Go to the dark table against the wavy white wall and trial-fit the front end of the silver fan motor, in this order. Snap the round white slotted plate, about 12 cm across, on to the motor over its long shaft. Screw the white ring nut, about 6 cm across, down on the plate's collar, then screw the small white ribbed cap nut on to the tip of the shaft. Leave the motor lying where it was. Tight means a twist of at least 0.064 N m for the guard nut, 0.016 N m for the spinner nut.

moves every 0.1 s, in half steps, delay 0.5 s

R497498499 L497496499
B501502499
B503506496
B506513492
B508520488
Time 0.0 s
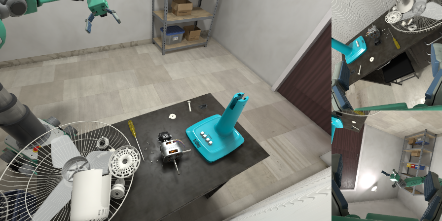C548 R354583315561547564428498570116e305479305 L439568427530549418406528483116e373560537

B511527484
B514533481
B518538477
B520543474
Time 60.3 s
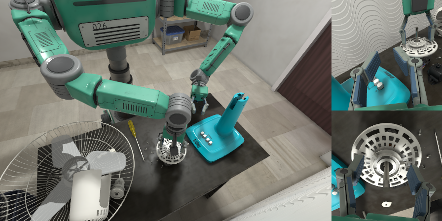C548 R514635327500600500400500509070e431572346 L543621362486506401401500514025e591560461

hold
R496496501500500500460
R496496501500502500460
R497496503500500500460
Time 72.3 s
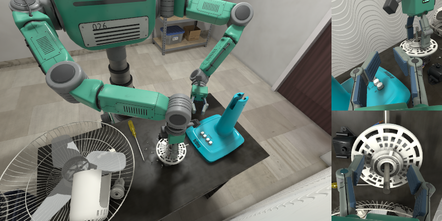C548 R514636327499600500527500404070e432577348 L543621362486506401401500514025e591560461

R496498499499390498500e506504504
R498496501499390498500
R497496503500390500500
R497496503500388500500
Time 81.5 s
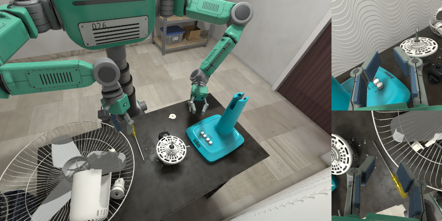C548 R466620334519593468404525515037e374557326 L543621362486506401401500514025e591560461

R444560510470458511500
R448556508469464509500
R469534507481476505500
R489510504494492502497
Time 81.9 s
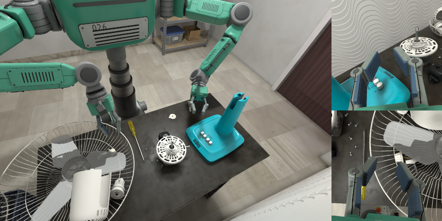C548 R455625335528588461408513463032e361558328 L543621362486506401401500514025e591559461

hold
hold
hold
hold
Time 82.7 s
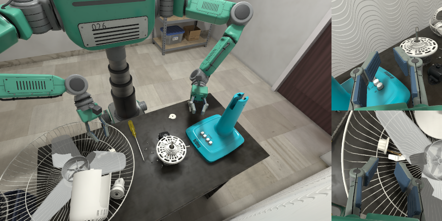C548 R443637337536580452424496436029e353563330 L543621362486506401401500514025e591559461

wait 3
R506510494498502501484
R514520486496504501500
R517526483494506502500e532526495
R515524484494506502500
R512522487496504501500
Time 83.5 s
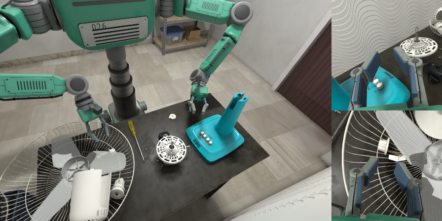C548 R444638337536580452424496436029e353563330 L543621362486506401401500514025e591559461

R510518488498504501500
R507516491
R505514492500500500500
R504512492
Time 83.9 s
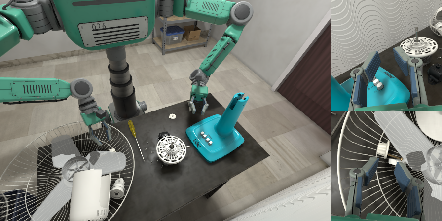C548 R447642334533580449422493438018e359567329 L543621362486506401401500514025e591559461

R504512492
R502506495
hold
R497498499500500500487
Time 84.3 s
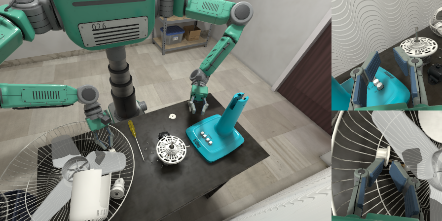C548 R449647331531579447420492440013e362569328 L543621362486506401401500514025e591559461

hold
hold
hold
hold
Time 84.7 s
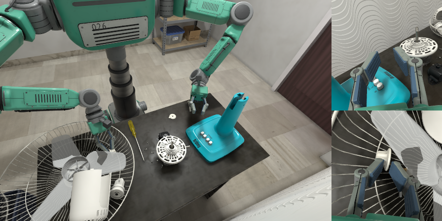C548 R450649330531579448421492440013e362570328 L543621362486506401401500514025e591559461

hold
hold
hold
R496494508
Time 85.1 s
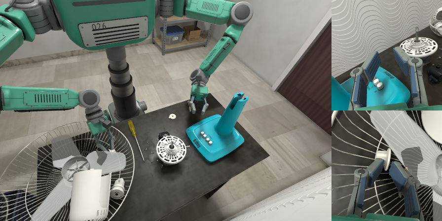C548 R450649330531579448421492440008e362570328 L543621362486506401401500514025e591559461

R493488515
R489482521
R486476526
R483470530501502497500e486496503
R482462528502504493500e474498505
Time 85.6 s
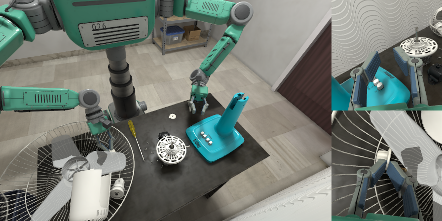C548 R450649330531579448421492440004e362570328 L543621362486506401401500514025e591559461

R490450519502508482500
R498438507504512471500
R509438501506514464500
R517446500506514464500
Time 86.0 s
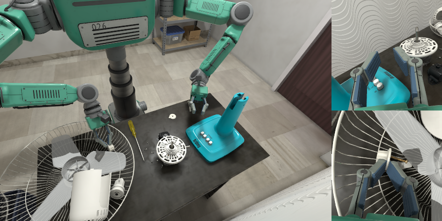C548 R447644335532579448420492440004e360569329 L543621362486506401401500514025e591559461

R532458499504514464500
R542468498505514466500
R550474497507514466500e515528499
R554476497506514464500e519538499
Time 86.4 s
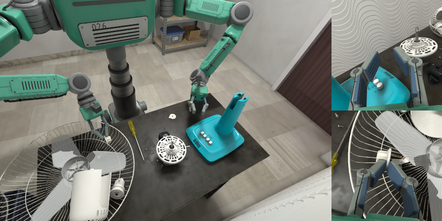C548 R446633337542574448416509447004e352567330 L543621362486506401401500514025e591559461

R554478497504514464500
R554478497504514464500
R554476495504514464500
R554476495504514464500
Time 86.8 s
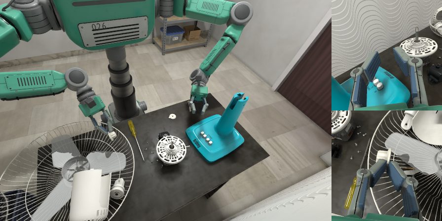C548 R455626337553565446416533457004e352570331 L543621362486506401401500514025e591559461

R552478496506514464500
R552478498506512464500
R552480498505512466500e539546509
R554480497505514466500
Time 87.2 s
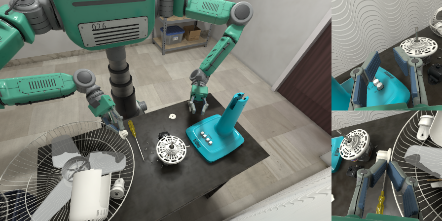C548 R467622336563552442423555467004e359577330 L543621362486506401401500514025e591559461

R554484495504516464500
R552488496504514464500
R552496498504514464500
R552498496506514464500
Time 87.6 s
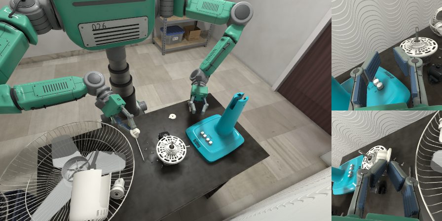C548 R478618335568539438437574477004e367585331 L543621362486506401401500514025e591559461

R554504495507514466500
R554508495505514466500e554552531
R554512497504514464500e556554537
R554514497504514464500e559550540
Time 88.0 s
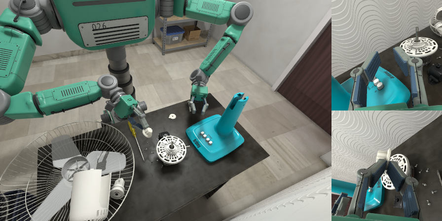C548 R490616334569524432456589487004e377595335 L543621362486506401401500514025e591559461

R554512495505514466500e562542541
R550512497505512468500
R529508498503508480500
R507502502501502491500
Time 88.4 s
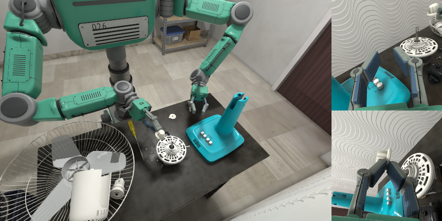C548 R502618333566510425479598495004e389606341 L543621362486506401401500514025e591559461

R496496501
hold
hold
hold
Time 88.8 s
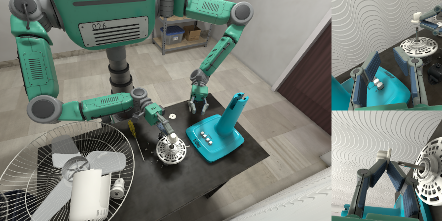C548 R513621333560500420500600499004e400613349 L543621362486506401401500514025e591559461

R496506501
R494516502501500502500
R494518502
R496512499
R496506501
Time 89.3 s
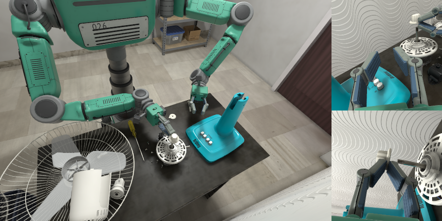C548 R512621333560499420500600499004e400613349 L543621362486506401401500514025e591559461

R496500501
hold
hold
hold
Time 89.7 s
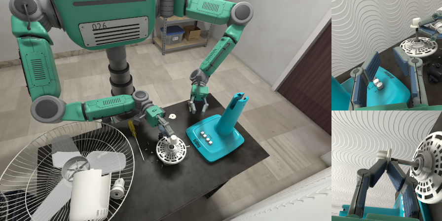C548 R512625333560500420500600500004e399614350 L543621362486506401401500514025e591559461

hold
hold
R496496499
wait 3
R498500501
R498504501
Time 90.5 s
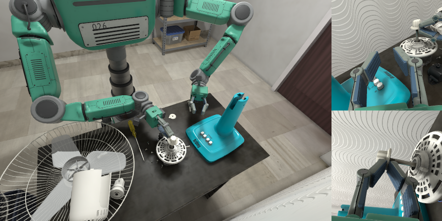C548 R512625333560500420500600500004e399614350 L543621362486506401401500514025e591559461

R496508501
R496508501
hold
hold
hold
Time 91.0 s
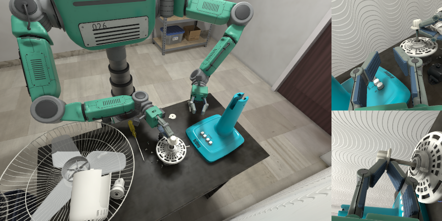C548 R512625333560500420500600500004e399614350 L543621362486506401401500514025e591559461

R496498501
R496496501502500499510
R496496501502500499508
hold
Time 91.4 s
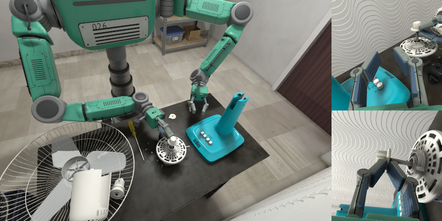C548 R512627333561500420500600499004e399615350 L543621362486506401401500514025e591559461

hold
R497496503
R490494512501500502500 L498496501
R480492522504500505520
R480482514515502512500
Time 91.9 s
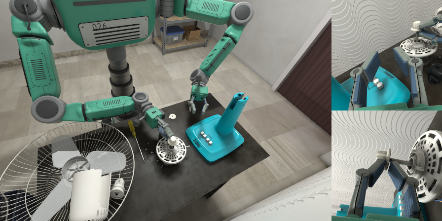C548 R512627333561500420500600500016e399615350 L543621362486506401401500514025e591559461

R485474501525502516522e495486487
R494472494531500521500e503480484
R497480497532500523500
R499482498532500523500
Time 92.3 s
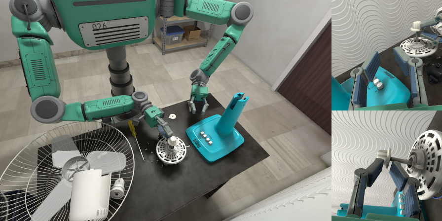C548 R510626335561502420498600502014e398615350 L543621362486506401401500514025e591559461

R502484499532500523500
R501482497532500523500
R501484496532500523500
R501486496532500523500e528476494
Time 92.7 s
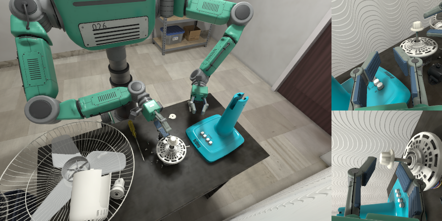C548 R508622335558527423484596521036e398611347 L543621362486506401401500514025e591559461

R502486495532500523500
R504486494532500523500
R504486492531500521500
R504488492531500521500
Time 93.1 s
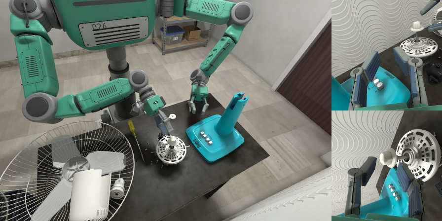C548 R509619334551553432468585542036e402605344 L543621362486506401401500514025e591559461

R504490492532500523500
R504490492532500523500e545472507
R504490492532500523500e546474511
R504490492530500523500e543462506
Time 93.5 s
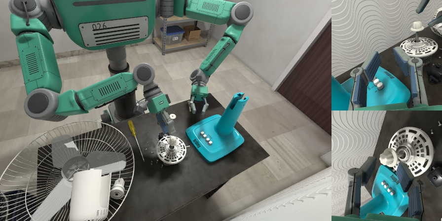C548 R510617332540574447455567559036e409599343 L543621362486506401401500514025e591559461

R505492492529500521500e542444499
R505492490531500521500e545438501
R504492488532500523500e545436507
R505494490530500523500e558442519
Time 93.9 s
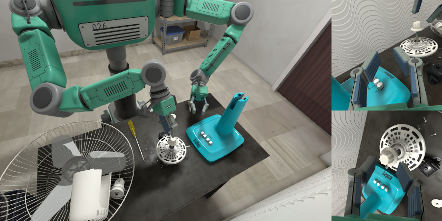C548 R511615330526590465446543572036e417593344 L543621362486506401401500514025e591559461

R504494492528500519500e558446524
R501496497517500511500
R497496499506500504500
hold
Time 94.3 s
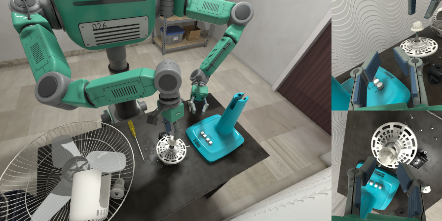C548 R513615328510599487440516579036e425581344 L543621362486506401401500514025e591559461

hold
hold
hold
R496498501
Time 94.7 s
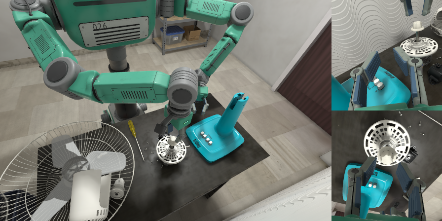C548 R514614327500600500440500580036e433574347 L543621362486506401401500514025e591559461

hold
R494498502
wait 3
R498496501500458500500 L464508494496486499500
R498496501500416500500 L430520489494472500500
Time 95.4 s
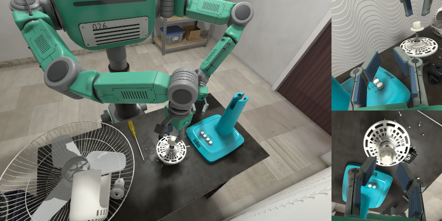C548 R514614327500600500440500580036e432574347 L543621362486506401401500514025e591559461

R496498499500398500500 L412528487496466499500
R494498500501396497500 L414526487497466499500
R496494501501394497500 L415526484496466499500
R496496501500396500500 L420526480496468499500
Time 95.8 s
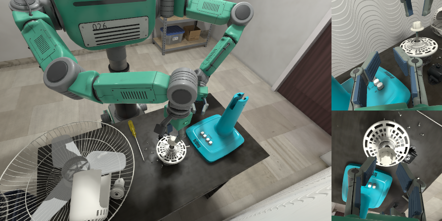C548 R514614327499600500431500573036e432573347 L541622362489504401401500511025e590561458

R499496503500396500500e511494507 L433522469496472499500
R499496503500394500500 L449514455498480501500
R497496503500394500500 L468508446500490500500
R496496501500404500500 L481504443500496500500
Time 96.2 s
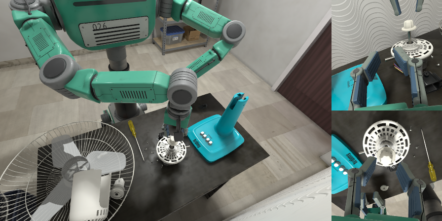C548 R514614327500600500400500506036e431571346 L523628358514501401401500486025e578577438

R496498501500438500500 L488502443
R498498501499476498500 L491500446
L494498466
hold
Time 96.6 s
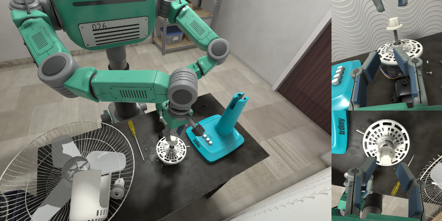C548 R514614327500600500424500435036e432569346 L512632349529500404404500471025e564588426

R497496503
hold
hold
hold
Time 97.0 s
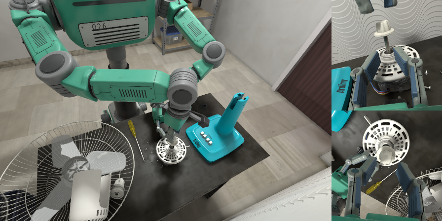C548 R514614327500600500445500417036e431568345 L511633338529500404404500471025e559589422

R496504501 L501498491
R498512501 L504498482
R498518501 L504496477
R499518503 L505496479
R497516503 L505496479
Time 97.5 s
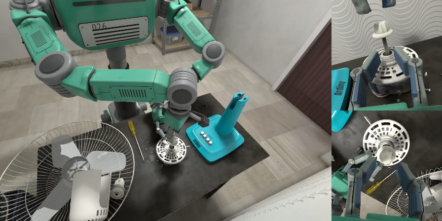C548 R514614327500600500444500417036e431568345 L511633338529500404404500471025e560589422

R497514503500500500500 L505498479
R498514501 L505498479
R498514501 L503496480
R496508501 L502496489
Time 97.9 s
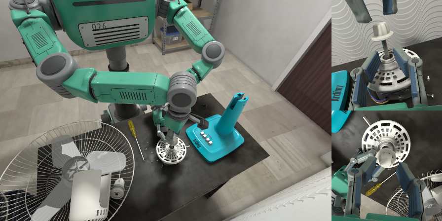C548 R514618327500600500444500417036e431570346 L512633334529500404404500471025e559588421

R496502501 L499496496
hold
R497496503500500500464 L498496501499500498475
hold
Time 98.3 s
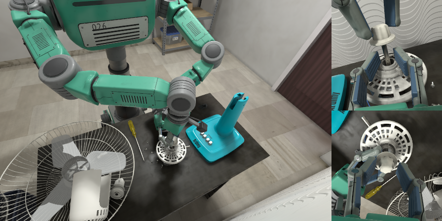C548 R514622327500600500444500417036e432572346 L514633329529500404404500471025e558588420

hold
hold
hold
hold
hold
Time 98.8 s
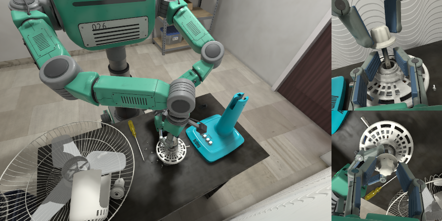C548 R514622327500600500444500417036e431572346 L514633328529499404404500471025e558587419

hold
hold
R496498501
R496500501500506500500
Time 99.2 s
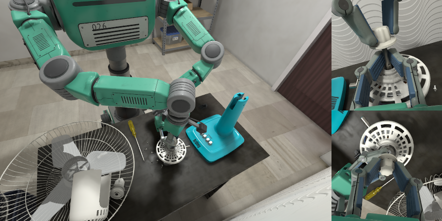C548 R514622327500600500444500417023e432572346 L514633328529499404404500471006e557587419

R496500501500542500500e507512508
R496500501500582500500
R496500501500604500500
R496500501500610500500
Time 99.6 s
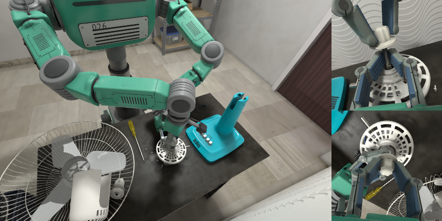C548 R514622327500600500444500417023e431572346 L514633328529499404404500471006e557587419

R496500501500610500500
R496500501500610500500
R498500501500610500500e510514511
R498500501500608500500
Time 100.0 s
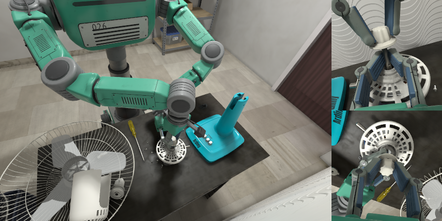C548 R514623327500600500417500445022e432574347 L514633328529499404404500471006e558587419

R498500501500610500500
R498500501500610500500
R498500501498610501500
R498500501498610501500e510512511
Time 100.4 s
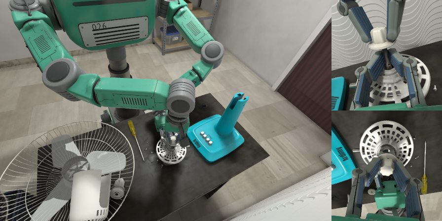C548 R514623327500600500402500520022e432576348 L514633328529499404404500471006e558587419

R498500501500608500500
R498500501500610500500
R498500501500610500500e506500504
R497500499500610500500
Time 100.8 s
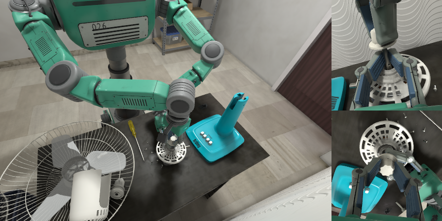C548 R514623327500600500445500584022e432578348 L514633328529499404404500471006e557587419

R497500499500610500500e504494501
R497500499500610500500
R497500499498610501500
R497500499498610501500
